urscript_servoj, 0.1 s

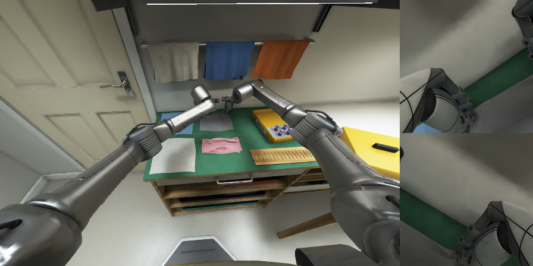R joints 62 40 -46 56 -128 55 -151, 839 -228 36, 5 6 -100, 100 -4 4, 0, tips 17 39 132, 25 49 134, 8 50 135, -11 52 132. L joints 68 5 -54 52 25 -69 61, 821 -65 35, 2 -3 -100, -100 -3 -2, 0, tips 18 -49 132, 25 -61 137, 6 -57 134, -12 -51 132. Torso joints 662. Base. Head -4 45. Camera 138 -7 562, 70 -4 -72, -6 -100 0
servoj([1.0756, 0.6942, -0.8005, 0.9699, -2.2402, 0.9604, -2.6422]) # right
rq_move(255) # right
set_thumb([0.017, 0.039, 0.132]) # right
set_index([0.025, 0.049, 0.134]) # right
set_middle([0.008, 0.050, 0.135]) # right
set_ring([-0.011, 0.052, 0.132]) # right
servoj([1.1824, 0.0842, -0.9373, 0.9144, 0.4372, -1.2022, 1.0659]) # left
rq_move(255) # left
set_thumb([0.018, -0.049, 0.132]) # left
set_index([0.025, -0.061, 0.137]) # left
set_middle([0.006, -0.057, 0.134]) # left
set_ring([-0.012, -0.051, 0.132]) # left
set_torso([0.662])
set_base([0.000, 0.000, 0.0000])
set_head([-0.0641, 0.7923])

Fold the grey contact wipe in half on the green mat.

servoj([1.0725, 0.7025, -0.8025, 0.9909, -2.2428, 0.9679, -2.6294]) # right
set_thumb([0.019, 0.065, 0.121]) # right
set_index([0.019, 0.034, 0.126]) # right
set_middle([0.006, 0.042, 0.130]) # right
servoj([1.1773, 0.0913, -0.9349, 0.9346, 0.4342, -1.2138, 1.0682]) # left
set_thumb([0.021, -0.074, 0.119]) # left
set_index([0.021, -0.036, 0.126]) # left
set_middle([0.006, -0.049, 0.131]) # left
set_base([0.000, 0.000, 0.0002])
